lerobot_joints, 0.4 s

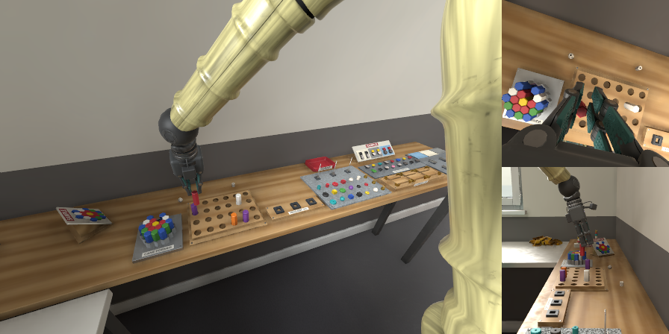R joints 155 2 38 114 -42 -38 56, 645 73 140, 29 3 -95, 14 -99 1, 17. Torso joints 461. Camera 138 -17 511, 83 -16 -53, -19 -98 0
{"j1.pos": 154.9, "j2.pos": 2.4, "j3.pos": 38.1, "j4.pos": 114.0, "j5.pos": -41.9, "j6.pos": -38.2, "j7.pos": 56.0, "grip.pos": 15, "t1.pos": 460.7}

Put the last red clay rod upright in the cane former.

{"j1.pos": 154.3, "j2.pos": -4.4, "j3.pos": 43.4, "j4.pos": 110.0, "j5.pos": -38.8, "j6.pos": -39.2, "j7.pos": 60.5, "grip.pos": 12, "t1.pos": 461.1}
